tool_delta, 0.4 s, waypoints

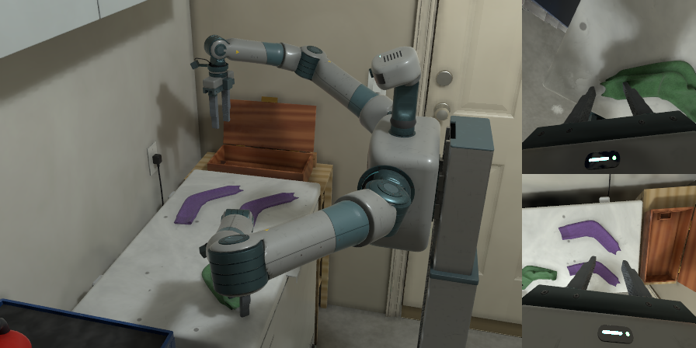R -153 719 1823, 0 100 0, 47 0 89, 62. L -80 990 1188, -3 100 6, -45 -7 89, 66. Base. Camera 1854, -1 45 89, 100 2 0

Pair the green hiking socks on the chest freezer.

R500500500500500500500 L500518506500499500464 B500500500
